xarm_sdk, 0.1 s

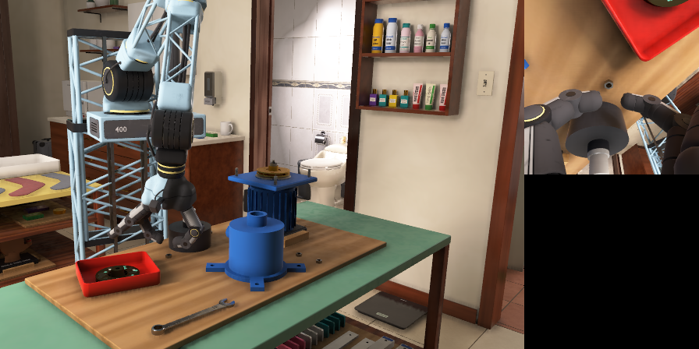R 662 -82 848, -20 1 -98, -67 -73 13, 23, tips 0 -24 158, 30 124 158, 0 22 160, -30 125 157. Base. Camera 1687 -441 1240, -84 50 -21, 51 86 2
arm.set_servo_cartesian([662.2, -81.8, 848.0, 172.6, 8.8, -43.9])
arm.set_gripper_position(127)
arm.move_thumb(0.0, -24.2, 158.2)
arm.move_index(30.3, 123.9, 157.8)
arm.move_middle(0.0, 21.9, 160.4)
arm.move_ring(-30.3, 124.5, 157.0)
base.move(0.0, 0.0, 0.0)

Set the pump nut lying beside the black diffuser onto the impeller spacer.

arm.set_servo_cartesian([661.4, -81.8, 846.2, 172.6, 8.8, -43.7])
arm.move_thumb(0.0, -24.9, 158.3)
arm.move_index(30.3, 124.4, 157.2)
arm.move_middle(0.0, 21.4, 160.3)
arm.move_ring(-30.3, 123.9, 157.7)
